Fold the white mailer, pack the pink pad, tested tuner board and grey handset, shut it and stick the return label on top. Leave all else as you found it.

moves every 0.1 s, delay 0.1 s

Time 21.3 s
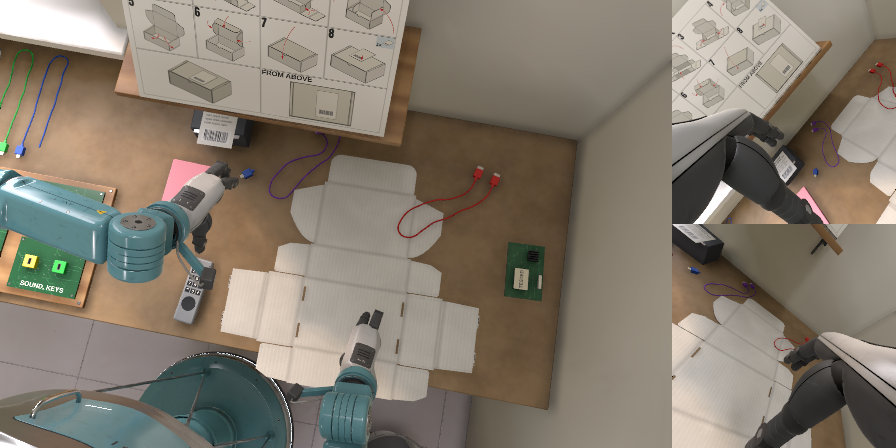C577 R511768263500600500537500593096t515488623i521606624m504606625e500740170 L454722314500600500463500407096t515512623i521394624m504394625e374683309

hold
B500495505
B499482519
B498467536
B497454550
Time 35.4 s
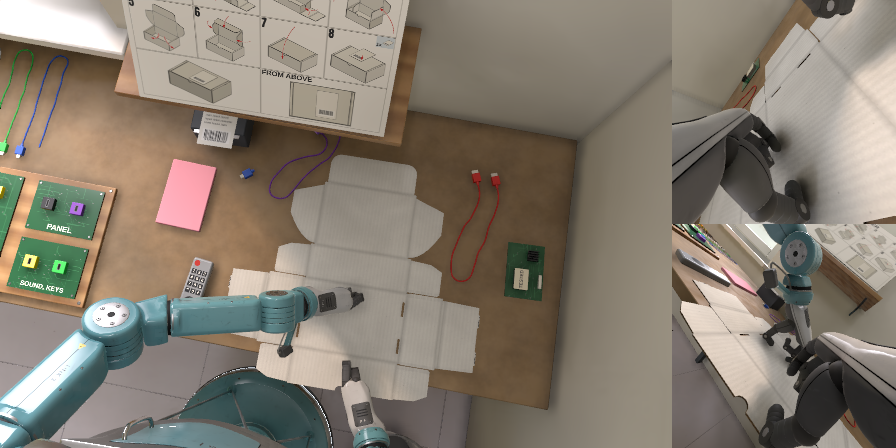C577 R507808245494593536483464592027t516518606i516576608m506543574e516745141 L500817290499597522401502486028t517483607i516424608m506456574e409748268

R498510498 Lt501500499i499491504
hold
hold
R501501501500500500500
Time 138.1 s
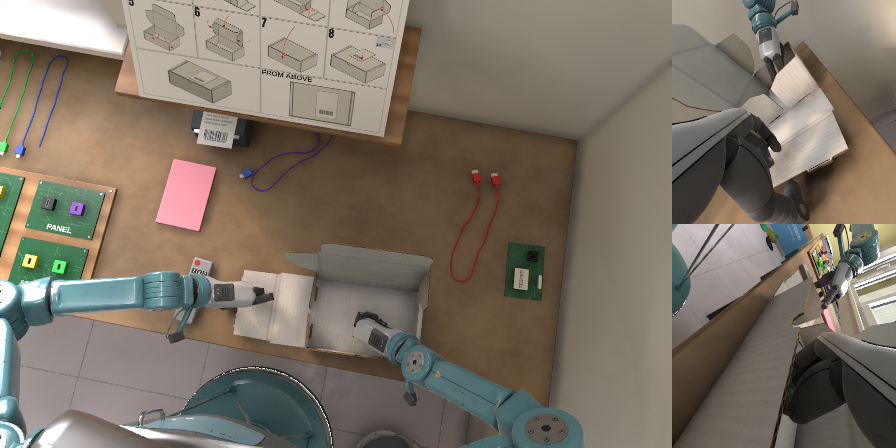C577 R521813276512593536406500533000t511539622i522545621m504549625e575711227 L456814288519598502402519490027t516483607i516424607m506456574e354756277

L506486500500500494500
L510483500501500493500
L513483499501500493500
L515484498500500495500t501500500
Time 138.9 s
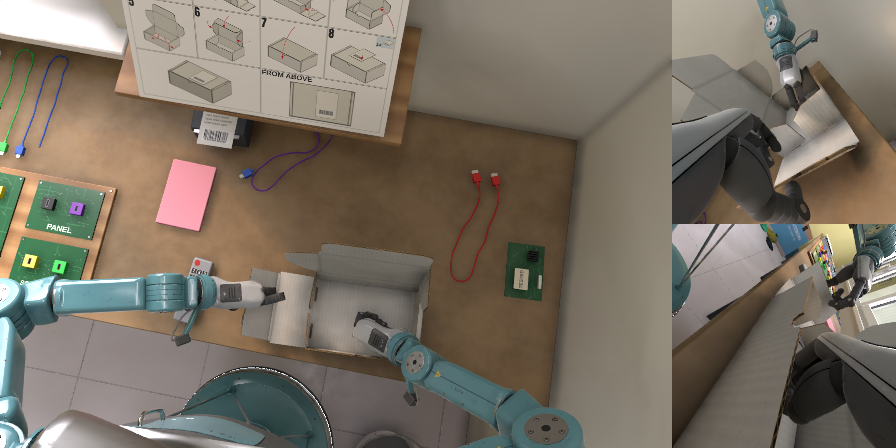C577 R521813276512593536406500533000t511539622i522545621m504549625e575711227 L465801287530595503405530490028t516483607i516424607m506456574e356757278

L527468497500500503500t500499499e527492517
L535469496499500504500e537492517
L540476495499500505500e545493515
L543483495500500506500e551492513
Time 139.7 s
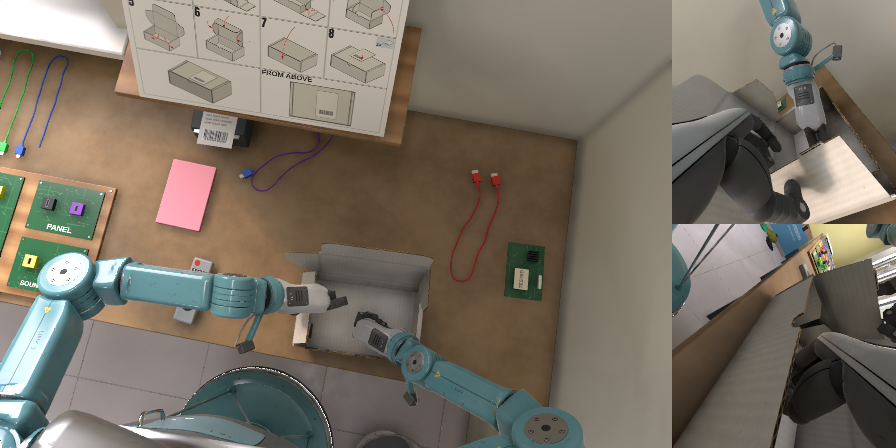C577 R521813276512593536406500533000t511539622i522545621m504549625e575711227 L495785283516599501402516489027t516482606i516424607m506456574e390750288

L491486502500500501500
L480482499
L482483495
L490489496
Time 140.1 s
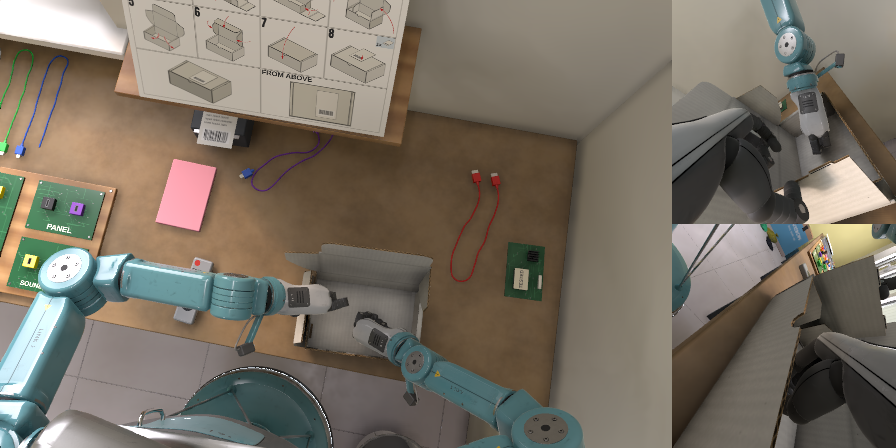C577 R521813276512593536406500533000t511539622i522545621m504549625e575711227 L492778281514599501402514489027t515483606i516424607m506456574e392746289

hold
Lt501500500
hold
Li500499500
Lt501505506i499491504m500499506
Lt501519513i500474507m499487525
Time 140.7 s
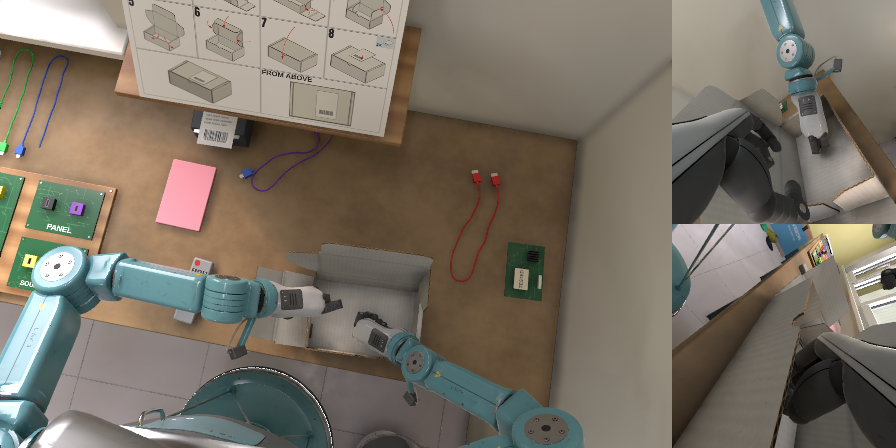C577 R521813276512593536406500533000t511539622i522545621m504549625e575711227 L490776281514599501402514489028t516483606i516424607m506456574e389746290

Lt501534511i503462503m497451540
Lt498544496i505459495m498429529
Lt497534488i505473492m499434507
Lt497519487i503487494m500462494
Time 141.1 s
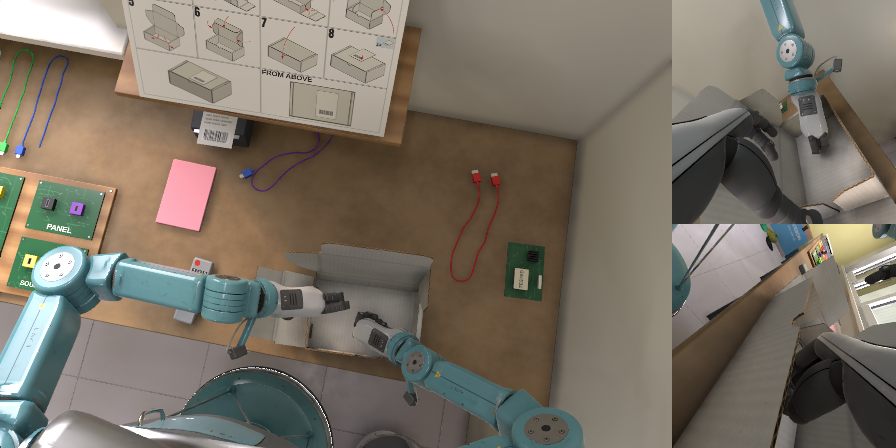C577 R521813276512593536406500533000t511539622i522545621m504549625e575711227 L490776281514599501402514489096t517517619i518384612m504412616e389746290

Lt499506493m501481493
hold
L500501501t501497503i500502503m500501502
L495501502t500491508i500508508m500509508
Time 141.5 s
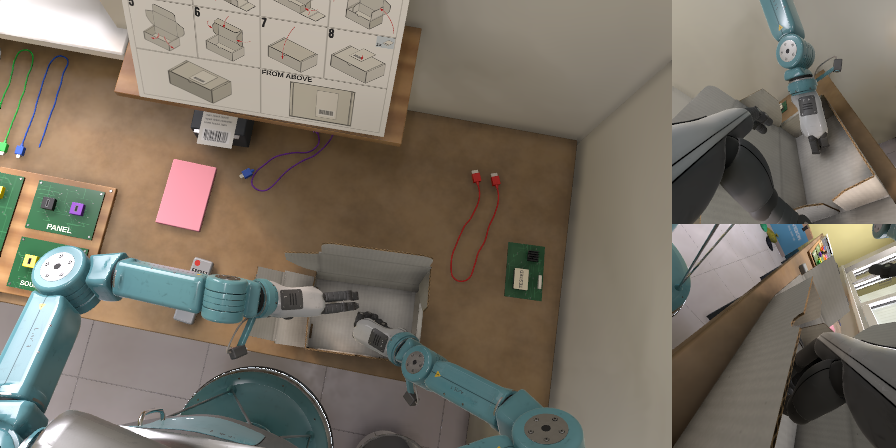C577 R521813276512593536406500533000t511539622i522545621m504549625e575711227 L490776281514599501402514489096t515536606i521371607m504371609e389746290

L490502504499499499500t500489509i500511510m500511510
L484503505499498499500t500490508i500513510m500511509
L480503506499497499500t500493505i500514509m500512508
L474503507498496498500t500495503i500514508m500513507
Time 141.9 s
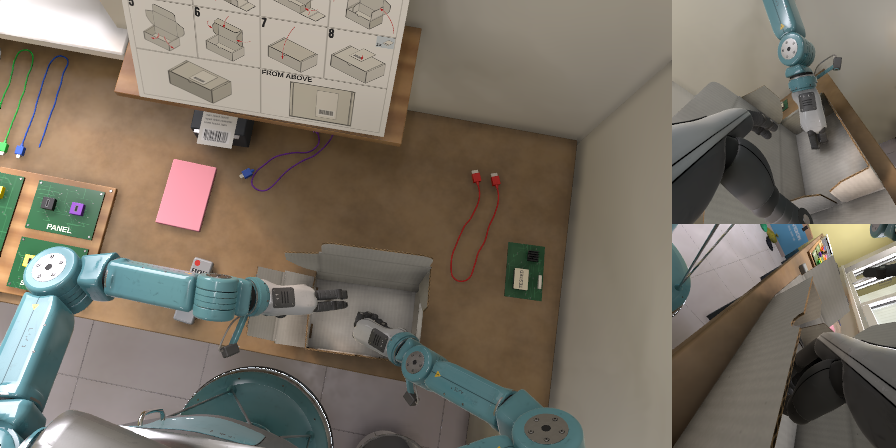C577 R521813276512593536406500533000t511539622i522545621m504549625e575711227 L486777282515599501402515488096t515525616i521381617m504382619e384747290

L469504508497495498500t500496502i500514506m500513504
L465505508497494497500t500496502i500513503m500513502
L464505507497494497500t500493503i500510501m500512500
L464506506496493496500t500491504i500510500m500512500
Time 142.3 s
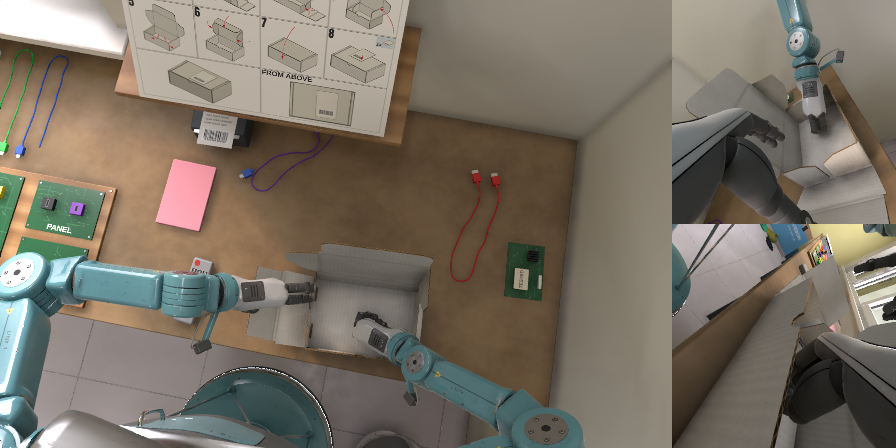C577 R521813276512593536406500533000t511539622i522545621m504549625e575711226 L473778284519598499404518480096t515519620i521400626m504398625e369749287

L466507506495492496500t500489504i500511500m500512500
L468508505495490495500t500490502i500512500m500512500
L472510503494489494500t500492501i500511500m500512500
L479514501493487493500t500491500i500511500m500511500
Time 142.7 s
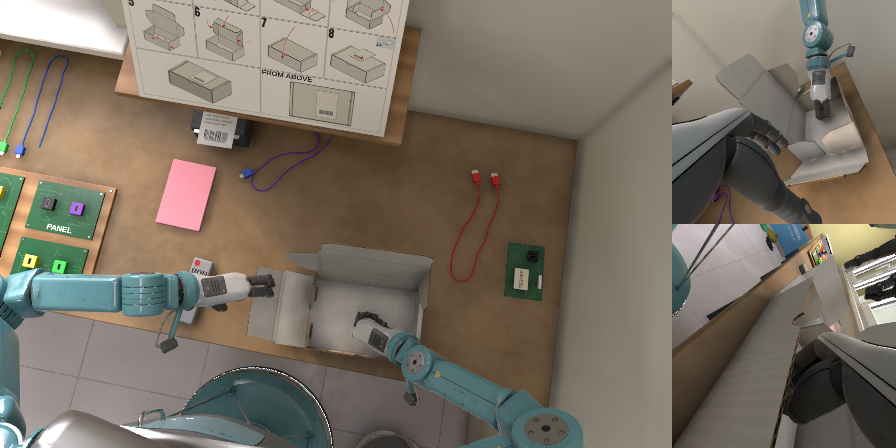C577 R521813276512593536406500533000t511539622i522545621m504549625e575711226 L458781286526597496408523468078t515507624i521414626m504414625e352751279

L486518501493486493500t500488500i500505500m500505500
L492520500493485493500t500489500i500505500m500504500e486516475
L496522498493485492500t500489500
L500522497493486493500t500489500
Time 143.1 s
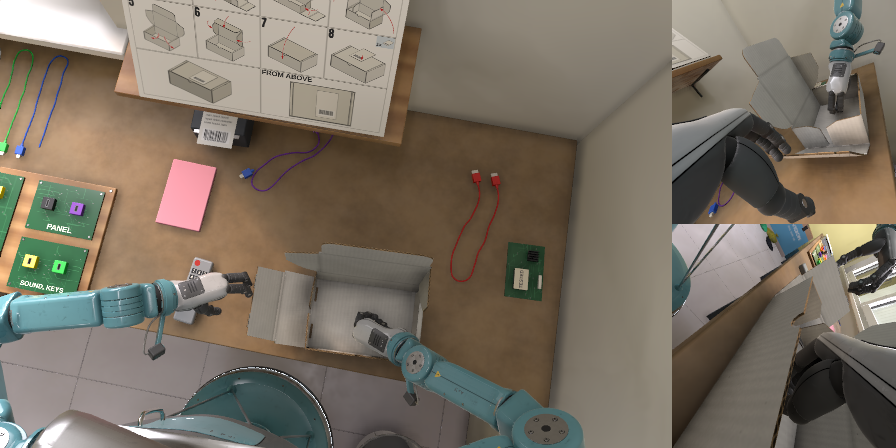C577 R521813276512593536406500533000t511539622i522545621m504549625e575711226 L451787286537592493420528448055t515494625i521423626m504424625e342757268

L503522497494488494500t500497500i500503500m500502500
L504518498495491495500t501486498i500510498m500505498
L504515498496493496500t500496500i500499500m500499500
L503511499498494497500t500493500i500501500m500501500
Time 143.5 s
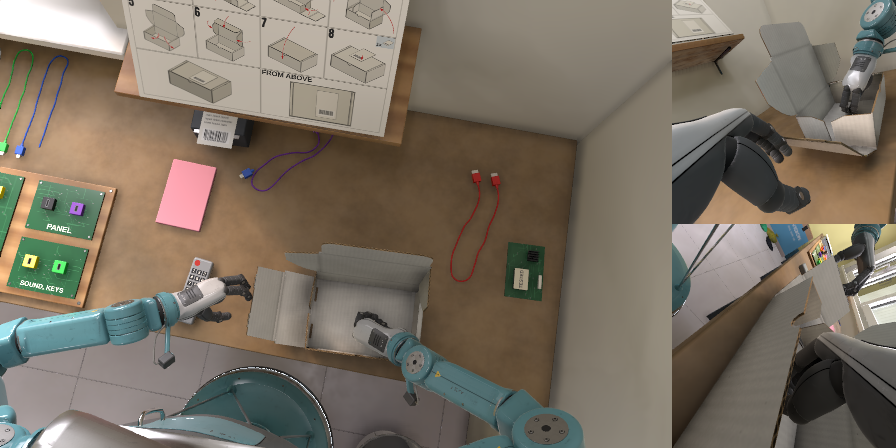C577 R521813276512593536406500533000t511539622i522545621m504549625e575711226 L452795284548588492433530432040t515484624i521429625m505427625e341765257

L503509499499496498500t500502501i500494501m500497501
L502505500499498499500
Lt500502500
hold
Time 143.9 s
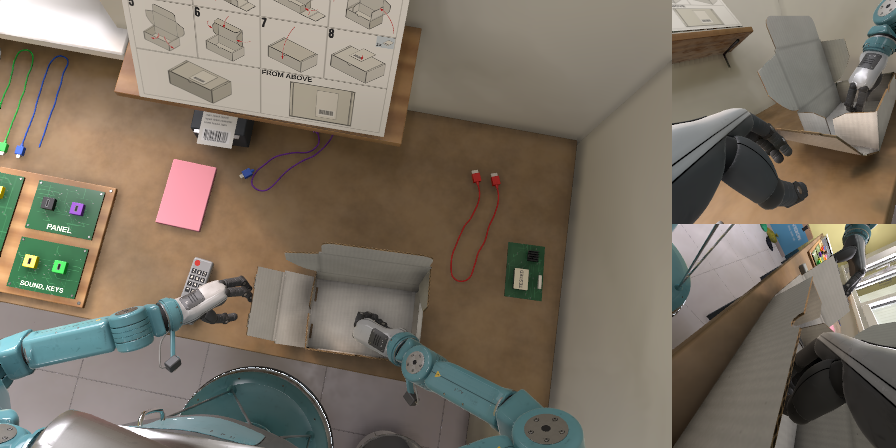C577 R521813276512592536406500533000t511539622i522545621m504549625e575711227 L452799284551586493439531427039t515480625i521426626m504426625e342769253

hold
L508497500501502500500
L517492500504506499500
L534482499512515497500
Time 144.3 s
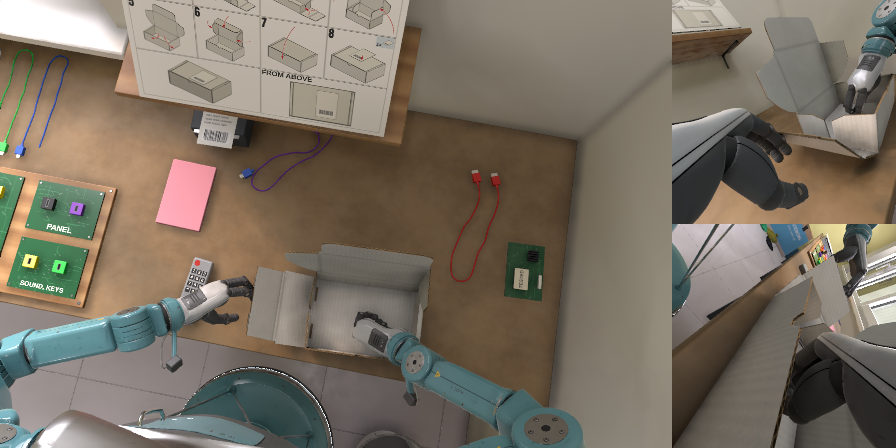C577 R521813276512592536406500533000t511539622i522545621m504549625e575711227 L454798283551586493437532429041t515481624i521425626m504425625e343769253

L549475498519523494500
L555480499526530492500
L553492500530533492500
L550503502532533492500i501500500
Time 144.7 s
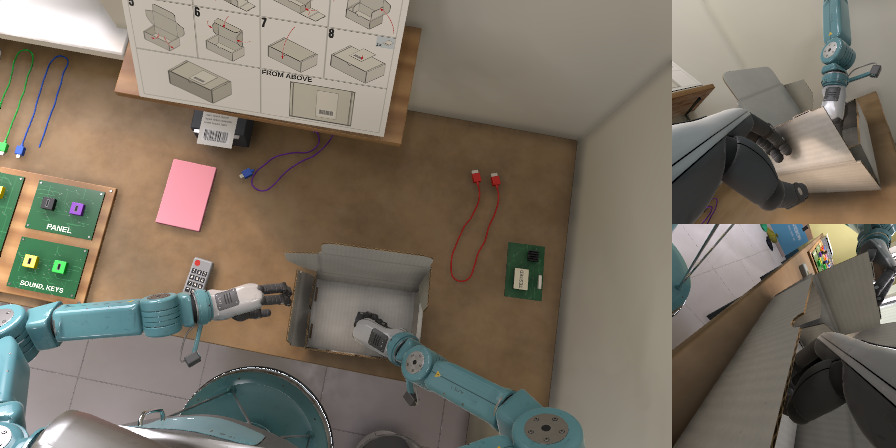C577 R521813276512592536406500533000t511539622i522545621m504549625e575711227 L474790283557582499422554468041t515481624i521425626m504425625e354767267

L544510503531529494500
L529510503526518503500
L516507501521507512500i500498500
L508506499517499515500i500497500e518491508
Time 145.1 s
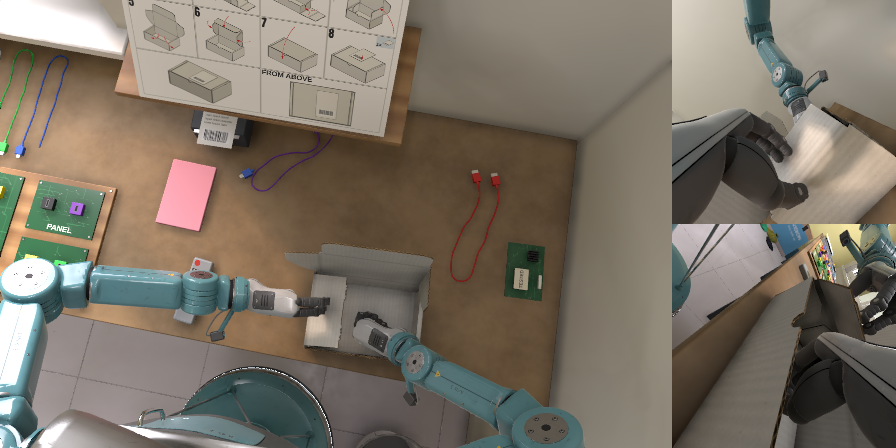C577 R521813276513593536406500533000t511539622i522545621m504549625e575711227 L489792284560579513420557520040t515481624i521427625m504425625e371752286

L506506499514496514500e515498503
L504504500508497508500i500498500
hold
L501502501
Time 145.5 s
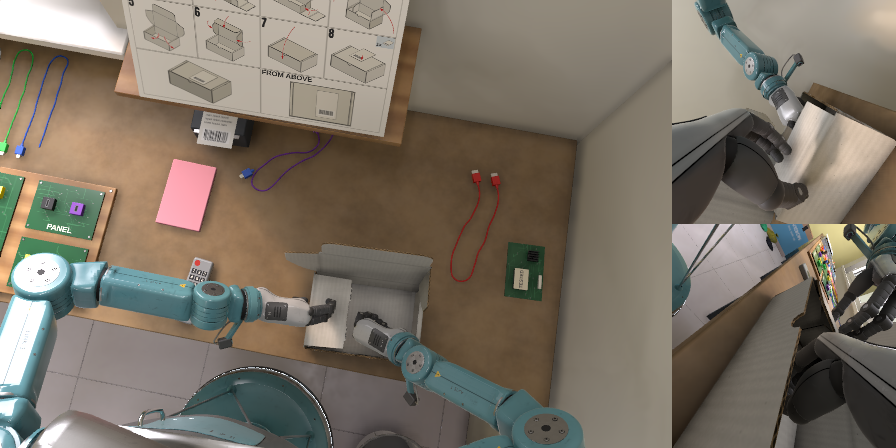C577 R521813276512592536406500533000t511539622i522545621m504549625e575711227 L491794284547584528412540526041t515481624i521425625m504425625e377750288

hold
L501503501500499501500t500497500i500501500m500503500
L502507501504499502500t500495500i500504500m500505500
L504512502508498504500t500495500m500505500
L503515502510496506500t500496500m500505500
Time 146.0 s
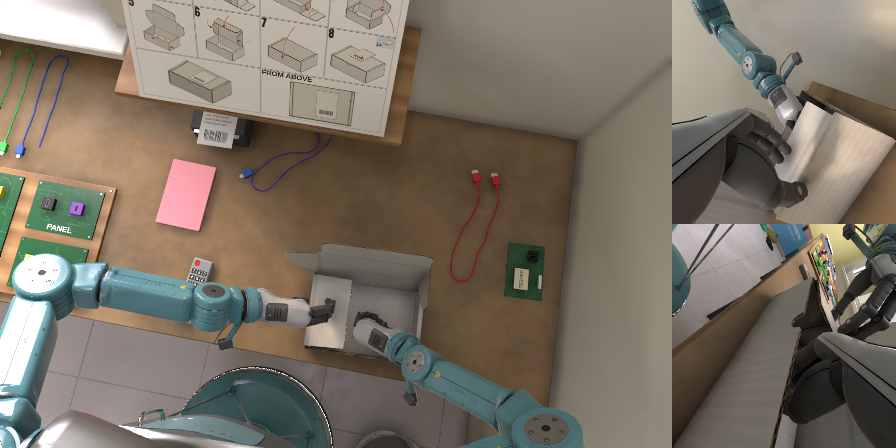C577 R521813276512592536406500533000t511539622i522545621m504549625e575711227 L491795284546584530412539526037t515478624i521425625m505428625e377751287

L502515502510495507500t500501500i500505500m500505500
L501515502509496507500i500499500m500505500
L501514503508496506500i500499500m500505500
L500514503508496504500t500499500i500501500m499500500
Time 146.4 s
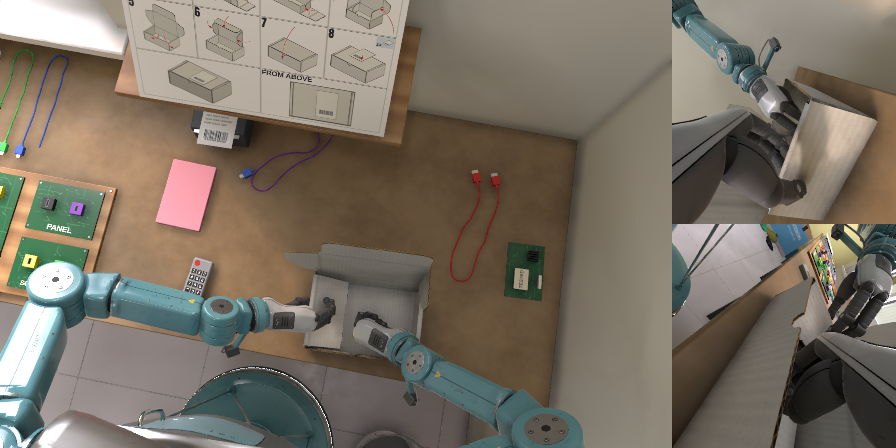C577 R521813276512592536406500533000t511539622i522545621m504549625e575711227 L491800285537582544407527526032t515477624i521427625m505434625e381756285

L499514503508497504500t500492499i500506500m500502499
L499513502508497504500
L500511501507497503500t500493499i500506499m500503499
L499510500506497503500t501494499i500506499m500504499
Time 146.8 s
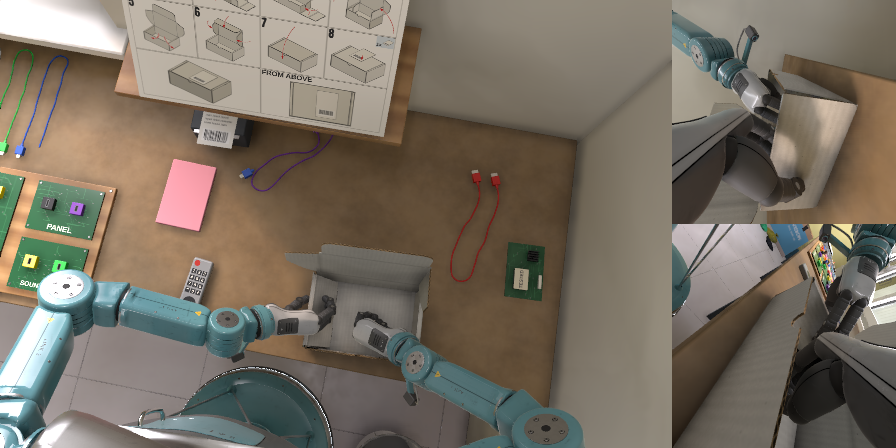C577 R521813276512592536406500533000t511539622i522545621m504549625e575711227 L490804286530578555405519525026t515473624i521429626m504435625e384760282

L499509500505497503500t501494499m500505499
L499508500505496503500t501494498i500505499m500505499
L499507501505496503500t501493498i500505499m500506499
L498506501504497503500t501493498i500505499
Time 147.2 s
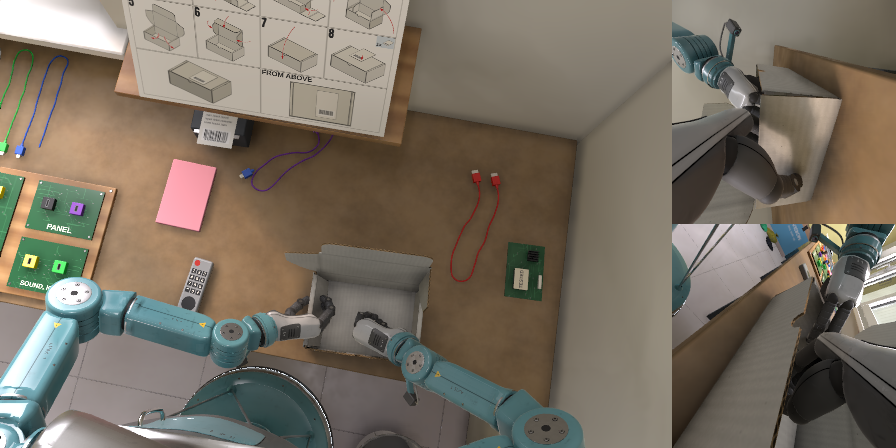C577 R521813276512592536406500533000t511539622i522545621m504549625e575711227 L490807286525574563403514521018t515468623i521433625m504437625e385763279

Lt501492498i500506499m501507498
L497505502500501500500t502492498i500507498
L497504502499503497500t502491498i500508498m501508497
L496502502499504496500t502490497i500509498
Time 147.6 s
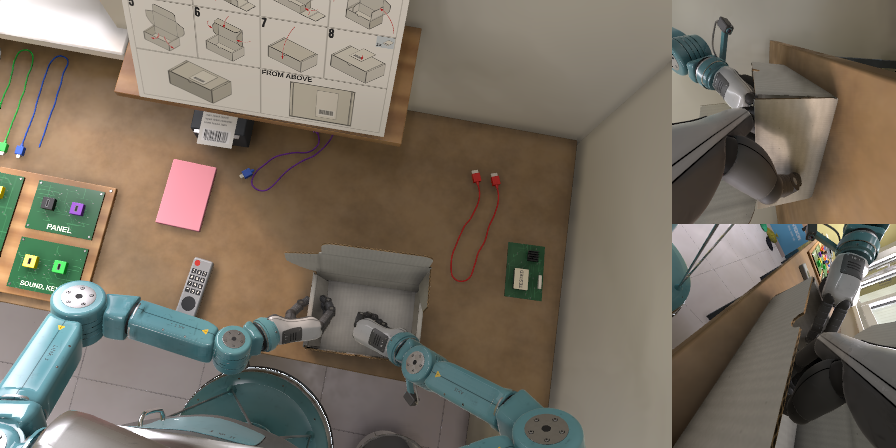C577 R521813276512592536406500533000t511539622i522545621m504549625e575711227 L490807286523571567403512521017t515467623i521433625m504437625e386764278

L496500502499504496500t502489497m500509497
L497499501499503497500i499511497m500510496
L498498501499502498500t501489496i499512496m500511495
L499496501t501489496i499513496
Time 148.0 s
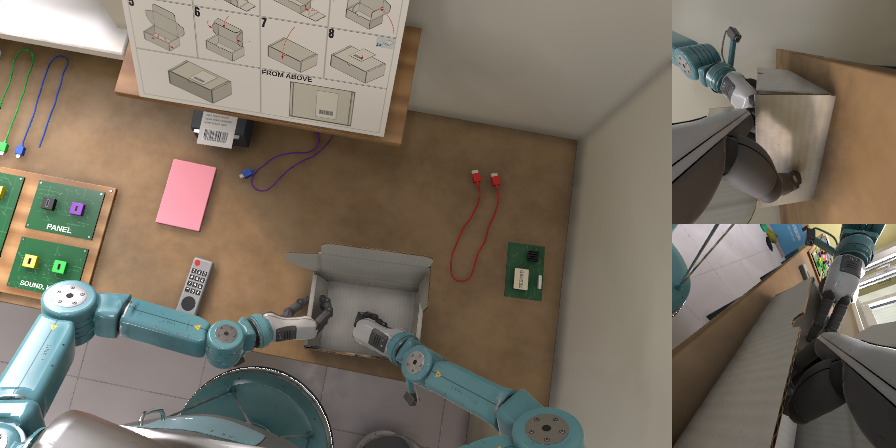C577 R521813276512593536406500533000t511539622i522545621m504549625e575711227 L489806286531570565405517526016t516465623i521432625m504436626e382765278

L499496501t501488496m501512495
L499496501t501487495i499513496
Lt500486495i499514496m500512495
Lt500485495
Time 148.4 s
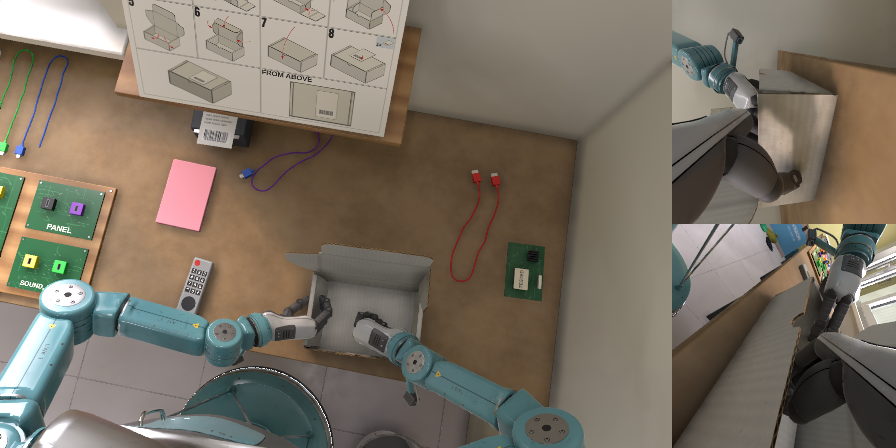C577 R521813276512593536406500533000t511539622i522545621m504549625e575711227 L489806286531570564405518527015t517465623i521433625m505436626e382764278

Lt500484494i500515495m500513494
L499499501m501511495
L500503501500495504500t500483493
L501508500501491508500t499488496i500511497m500509496
L500509500501493507500t499492498i500509498m500508497
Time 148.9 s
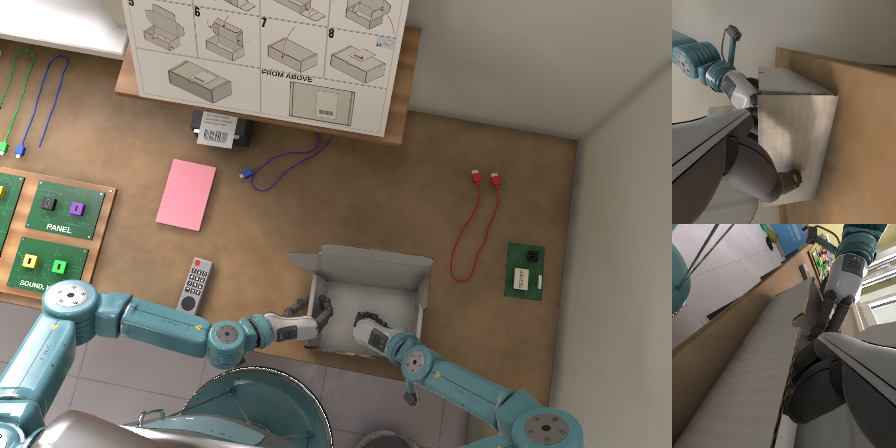C577 R521813276512592536406500533000t511539622i522545621m504549625e575711227 L489806286526571566404515523015t516465623i521434625m504437625e383764278

Lt499494498i500506498m500507497
L498508502t500495499i500505499m501506498
Lt500496499i500504499
Lt500494498i500506499m501508497
Lt502482493i500514496m501512495
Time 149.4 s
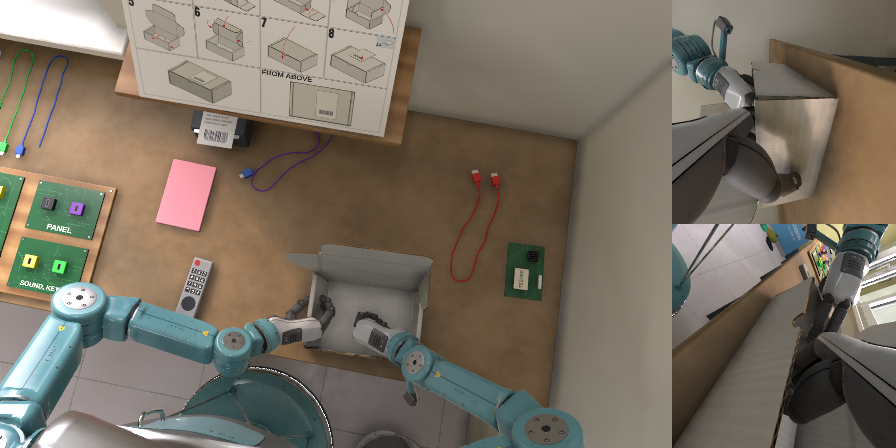C577 R521813276512592536406500533000t511539622i522545621m504549625e575711227 L490806286521570568403511519016t514467623i521434625m504437625e387765277

Lt504473488i499520493m501515494
L497506502498502500500t504473487i499521492m501516493
L497505502498504498500t504472487e491497504
L497503502498504496500i500521492e489497503
L497501502498504496500
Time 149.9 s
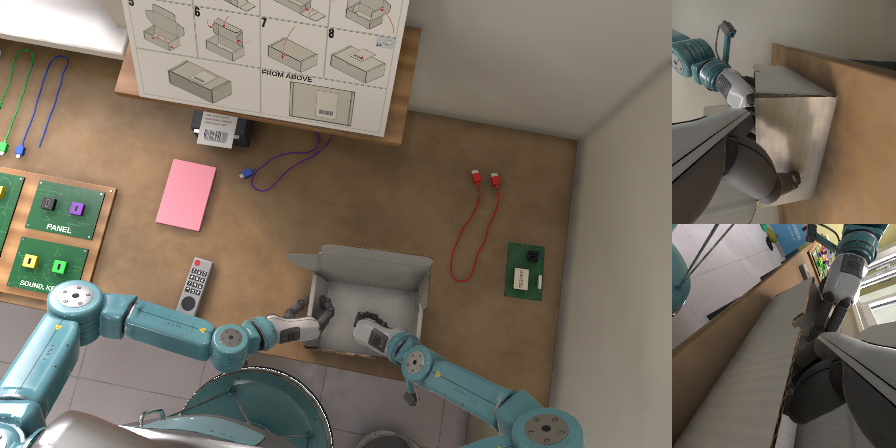C577 R521813276512592536406500533000t511539622i522545621m504549625e575711227 L489806286526570566404514523014t515465622i520434625m505437625e385764278

L497500501499504497500
L498499501499503498500
L499497501
L500496500
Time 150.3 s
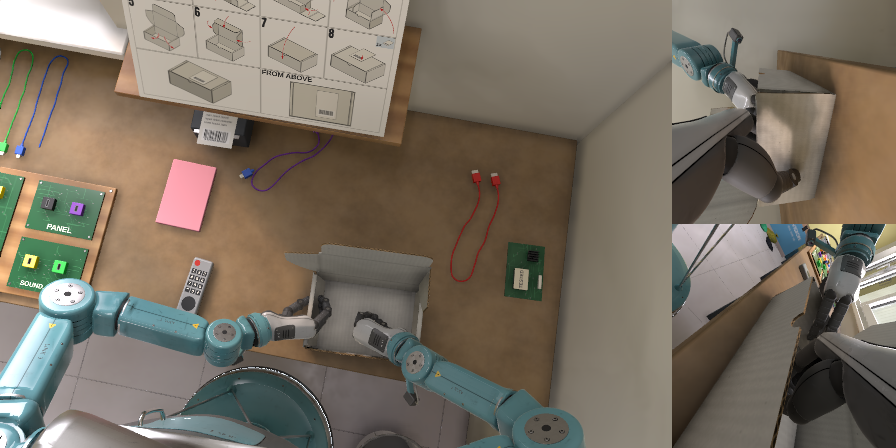C577 R521813276512593536406500533000t511539622i522545621m504549625e575711227 L489806287532570564405518527010t516463622i522437624m505438625e382764279

Lt502473488i498520492m500518492
Li499515494
hold
Lt502473487i499515494m500516493
L501498500t501475488i498513495m500513494
L501504500500497502500t500482492i499508497m500510495
